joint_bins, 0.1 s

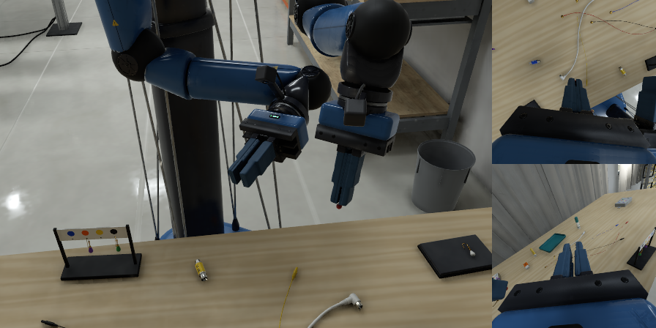R joints -41 0 91 -78 -107 -80, 434 -185 229, 39 -90 -20, -92 -37 -12, 10. L joints -30 26 85 10 -94 147, 551 -95 227, 16 -29 -95, -91 -42 -2, 1. Torso joints 806. Base. Camera 896 -485 644, -67 45 -59, 56 83 -1

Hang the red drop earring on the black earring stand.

121 128 126 121 128 125 28 120 127 136 122 124 142 8 128 128 128 128
